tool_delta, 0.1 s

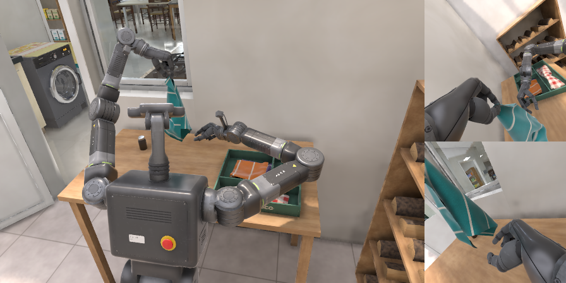R -113 680 1129, -89 46 4, 4 -1 100, 11, tips 15 28 124, 15 64 125, 7 44 73, -10 40 66, -21 39 59. L -204 412 1177, 26 96 0, -96 26 3, 0, tips 14 -42 123, 17 -53 124, 7 -45 63, -10 -43 56, -22 -42 51. Base. Camera 1605, -3 53 85, 100 6 0

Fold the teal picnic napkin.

R513501522494504504501t500500501i500502501m500500501r500500501l500500500 L500500500500500500501t503491497i502509496m500500500r500500499l500500500 B500500500
